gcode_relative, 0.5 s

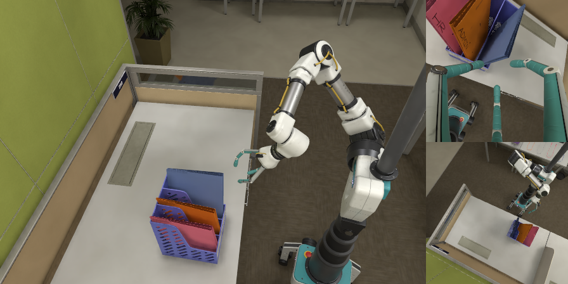R 466 74 425, 59 2 -81, 11 -99 6, 63, tips 0 -37 199, 33 19 200, -33 19 199. Base. Camera 266 815 1452, 26 -62 -74, -94 -35 -4

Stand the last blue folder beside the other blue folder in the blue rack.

M2
